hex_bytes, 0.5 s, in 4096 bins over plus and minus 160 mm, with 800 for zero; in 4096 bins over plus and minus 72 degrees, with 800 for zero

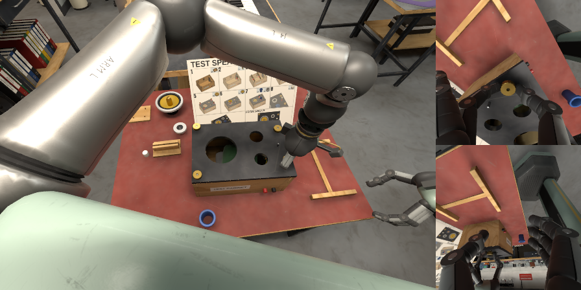R 428 509 147, -57 82 7, -12 0 -99, 70, tips 0 -45 145, 23 44 147, 0 43 147, -23 43 147. L 209 509 270, 0 100 1, -59 0 -81, 22, tips 0 21 144, 23 -101 131, 0 -19 146, -23 -98 133. Base. Camera 1472, 0 85 53, 100 0 0

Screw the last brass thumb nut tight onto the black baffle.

8008008008008008007008008008008008008008008008008008008007FB7FB7FD7FD8009E8F5180075C7AA80088985E8008D376E8008A186D800800800
